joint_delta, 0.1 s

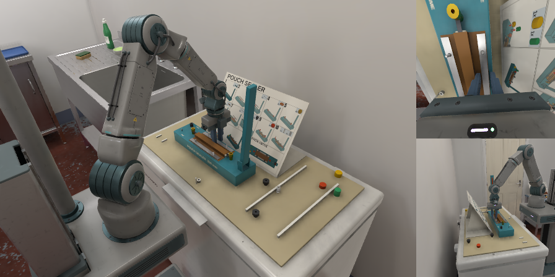R joints -31 33 -16 111 13 39 96, 511 145 78, 0 -1 -100, 100 1 0, 21. Torso joints 552. Base. Camera -73 -601 764, 48 66 -58, 78 -62 -6

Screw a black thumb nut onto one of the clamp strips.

R498495498499498505502500 B500500500
